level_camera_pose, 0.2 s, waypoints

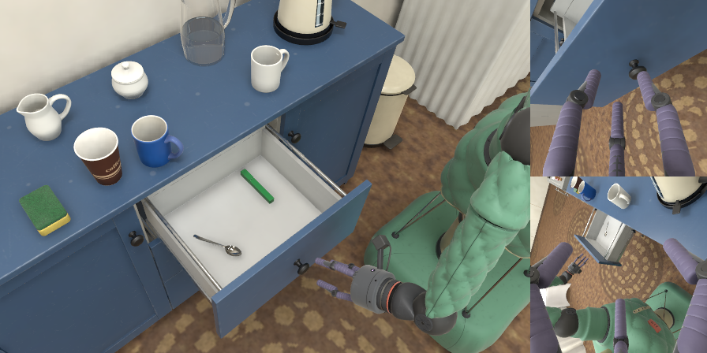R 479 497 1100, -78 53 -33, -20 28 94, 102. L 165 911 410, -67 50 55, 73 31 61, 48. Camera 1075, 3 81 58, 100 -4 0
R620624525422553467480528594102 L541728352433550555573531561048

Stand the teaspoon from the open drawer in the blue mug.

R620624525422553467479528594102 L536712355444565550580529552048
